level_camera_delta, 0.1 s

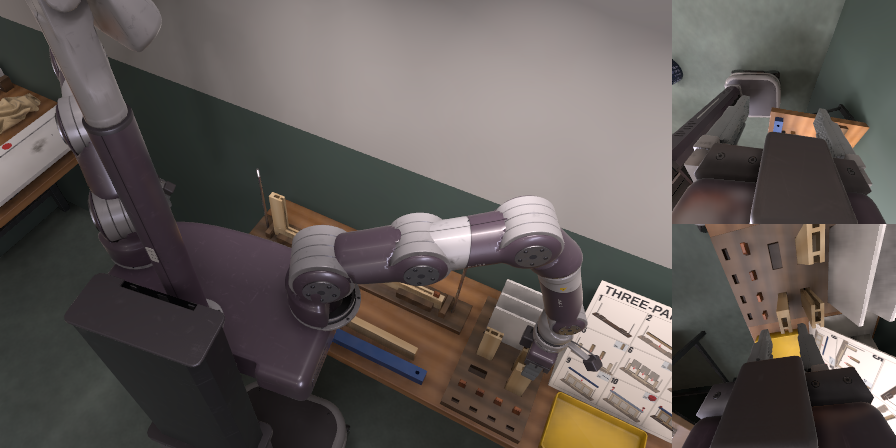R 405 1106 491, 0 100 0, 49 0 87, 38. L -492 1072 890, 0 100 -1, 49 1 87, 94. Base. Camera 1276, -1 78 62, 100 2 0

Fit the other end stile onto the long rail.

R504511499499500499500 L500500500500500500500 B500500500
